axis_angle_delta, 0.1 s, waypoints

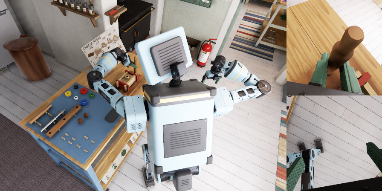R 326 -380 939, 1 -1 -100, 1 -100 1, 110. L 621 144 933, 4 -71 -71, -100 -5 0, 20. Base. Camera -501 345 1892, 63 -16 -76, -20 -98 4

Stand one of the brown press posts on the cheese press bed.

right position: 0.0 -0.1 0.0; rotation: 0.41 0.64 -0.65 0.8
left position: 0.0 0.0 -0.1; rotation: 0.84 -0.14 0.52 0.1; gripper: 1.1
base: 0.0 0.0 0.0
